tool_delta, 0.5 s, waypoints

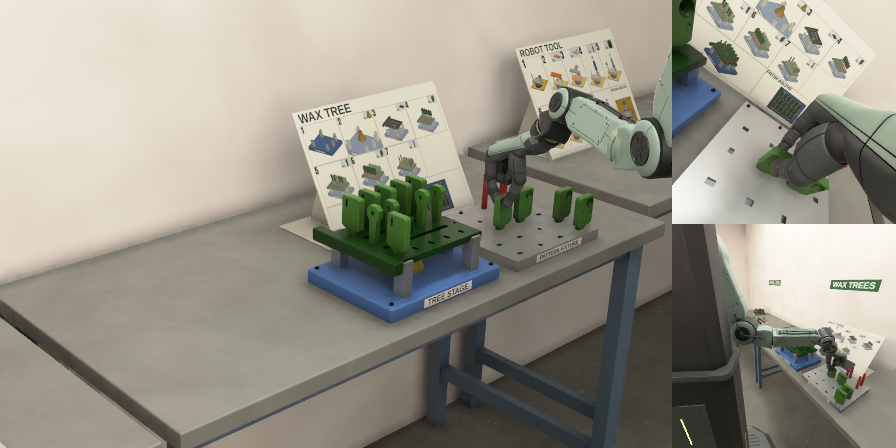R 364 792 2091, -4 100 4, -65 -5 76, 0, tips 20 42 148, 22 71 150, 8 52 86, -13 49 76. Base. Camera 863, 1 38 93, 100 -2 0

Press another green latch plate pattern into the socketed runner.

R516500431500500487499t501509498i501491497m500500493r500501495 B500500500
